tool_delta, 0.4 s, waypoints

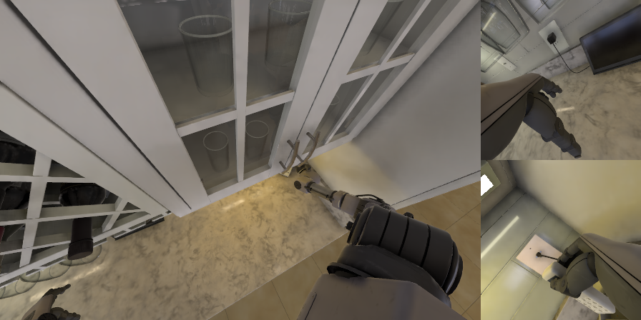R 237 722 549, -89 -4 46, 46 -3 89, 18, tips 15 26 125, 21 59 126, 5 60 125, -12 60 122, -31 60 109. L -605 753 -114, 0 100 0, 76 0 -65, 96, tips 15 12 123, 26 -105 124, 5 -106 125, -16 -106 122, -40 -102 103. Base. Camera 926, 0 84 55, 100 0 0

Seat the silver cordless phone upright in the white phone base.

R495507500499500500485t504532488i498479491m500496499r500496498l497499500 L500500500
